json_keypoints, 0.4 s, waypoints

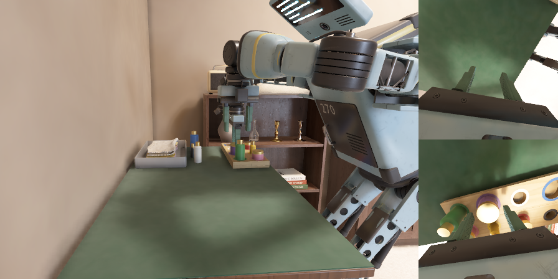R 432 -224 88, 0 0 -100, -1 -100 0, 65. L 498 153 212, 0 -1 -100, -99 -10 0, 55. Base. Camera 643 916 338, -8 -98 -21, -100 8 0
{"right": {"points": [431.9, -224.2, 208.0, 432.1, -181.5, 88.0, 431.4, -266.8, 88.0]}, "left": {"points": [498.6, 153.4, 332.4, 460.9, 148.9, 212.5, 535.7, 156.5, 212.2]}, "base": [0.0, 0.0, 0.000]}

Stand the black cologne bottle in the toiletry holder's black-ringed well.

{"right": {"points": [453.5, -230.2, 229.1, 453.6, -187.5, 109.1, 452.7, -272.8, 109.0]}, "left": {"points": [498.7, 153.4, 332.0, 461.0, 149.0, 212.2, 535.8, 156.6, 211.9]}, "base": [0.1, -0.1, 0.000]}
